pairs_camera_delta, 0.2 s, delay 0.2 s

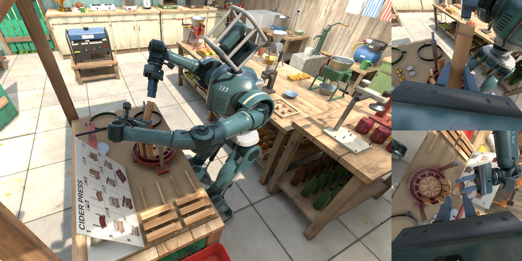R -199 -161 910, -13 99 9, -22 6 -97, 27. L -226 -43 913, 26 -23 94, 94 27 -20, 29. Base. Camera 846, 5 -77 -64

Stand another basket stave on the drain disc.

R: position x=-3 y=+17 z=+1 | L: position x=+0 y=+0 z=+0 grip=-9 | base forward=+0 left=+0 turn_left=+0.0
